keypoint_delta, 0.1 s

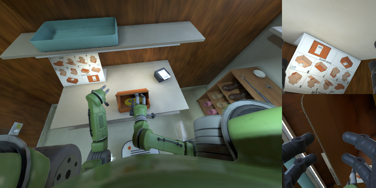R -23 516 275, -13 35 93, -29 88 -38, 40, tips 18 -28 147, 18 28 146, -18 28 146, -18 -28 147. L -319 617 367, -35 75 56, -71 18 -69, 126, tips 19 74 146, 18 -74 147, -18 -74 147, -18 74 147. Base. Camera 779, 0 86 51, 100 0 0

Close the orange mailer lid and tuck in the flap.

R477473512482489500515505501t500500500i500500500m500501500r500500500 L509491557532523512560516475m500501500 B500500500
